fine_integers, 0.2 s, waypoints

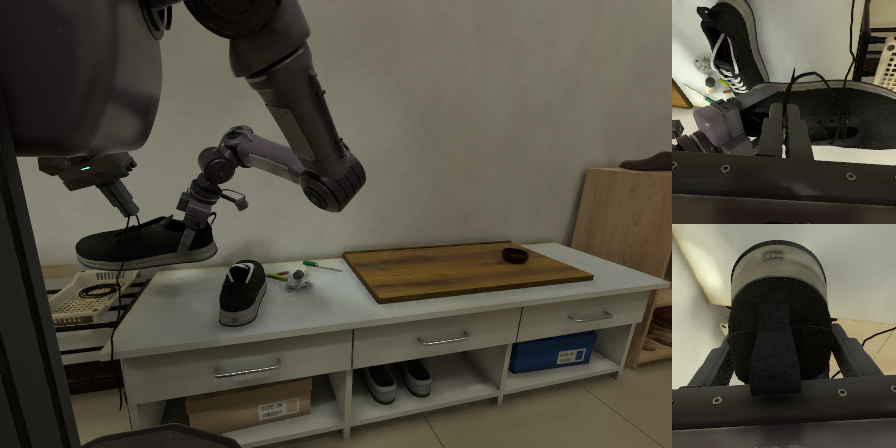R 489 -74 568, 24 42 -88, -97 0 -26, 81. L 374 1 669, 32 -33 -89, 24 93 -26, 3. Base. Camera -331 -235 808, 93 -25 -25, -25 -97 2
48890,-7429,56820,-19261,18156,1664,8122,37427,125,66871,2672,27306,-4340,288,0,0,0

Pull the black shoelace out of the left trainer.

48893,-7433,56922,-19201,18114,1726,7144,34617,-1311,63757,2679,27307,-4355,502,-11,-22,1
